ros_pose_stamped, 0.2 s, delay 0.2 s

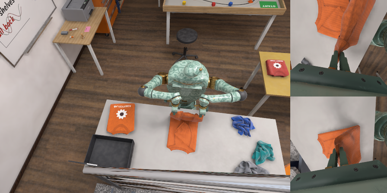R 444 -88 273, 18 0 -98, -98 0 -18, 8. L 441 135 282, 18 1 -98, -98 -1 -18, 8. Base. Camera 1202 -76 1766, -51 -17 -85, -18 98 -9
right_pose: {position: {x: 0.4443, y: -0.0883, z: 0.2725}, orientation: {x: -0.704, y: 0.704, z: -0.065, w: 0.066}}
right_gripper: {position: 0.0082}
left_pose: {position: {x: 0.4410, y: 0.1346, z: 0.2821}, orientation: {x: -0.708, y: 0.700, z: -0.061, w: 0.065}}
left_gripper: {position: 0.0075}
base: {forward: 0.0000, left: 0.0000, turn_left: 0.000}

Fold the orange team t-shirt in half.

right_pose: {position: {x: 0.4437, y: -0.0881, z: 0.2729}, orientation: {x: -0.704, y: 0.704, z: -0.065, w: 0.066}}
right_gripper: {position: 0.0081}
left_pose: {position: {x: 0.4403, y: 0.1348, z: 0.2824}, orientation: {x: -0.708, y: 0.700, z: -0.061, w: 0.064}}
left_gripper: {position: 0.0049}
base: {forward: 0.0233, left: -0.0010, turn_left: -0.001}
